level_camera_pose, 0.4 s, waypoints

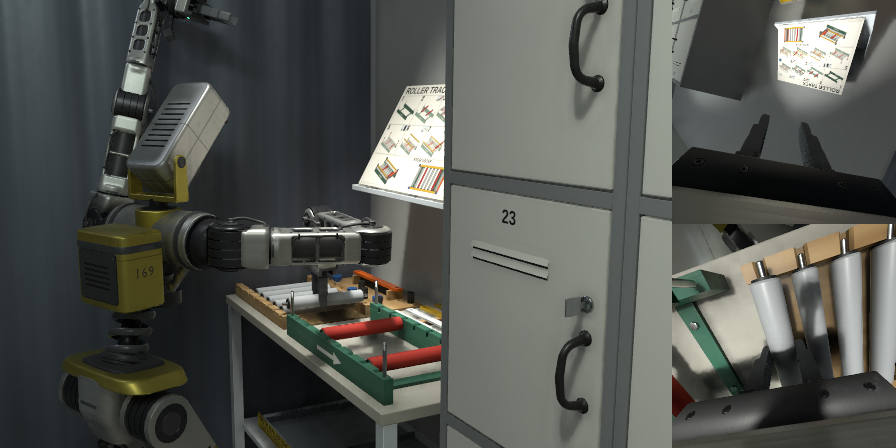R -45 491 1820, 0 100 0, -38 0 92, 31. L -261 -207 1879, 93 28 -24, 21 13 97, 41. Camera 551, 0 16 99, 100 1 0
R489623705500600500462500592031 L435448720593528476521513597041

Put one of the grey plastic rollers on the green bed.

R490602704500600500505500600000
